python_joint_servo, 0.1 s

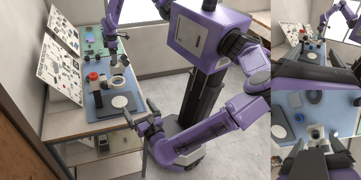R joints 152 39 14 122 -43 -59 70, 425 -272 1006, 0 0 -100, -24 -97 0, 88. L joints 111 47 29 85 63 -92 75, 512 172 1067, -7 -100 0, -100 7 0, 94. Torso joints 813. Base. Camera 739 575 1607, -34 -63 -70, -88 48 0
right.servo_j([2.652, 0.688, 0.242, 2.135, -0.751, -1.025, 1.223])
right.gripper.move(0.088)
left.servo_j([1.943, 0.817, 0.511, 1.486, 1.098, -1.604, 1.308])
left.gripper.move(0.094)
torso.move(0.813)
base.move(0.000, 0.000, 0.000)

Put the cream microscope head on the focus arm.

right.servo_j([2.651, 0.686, 0.242, 2.134, -0.749, -1.025, 1.225])
left.servo_j([1.943, 0.816, 0.511, 1.486, 1.098, -1.604, 1.309])
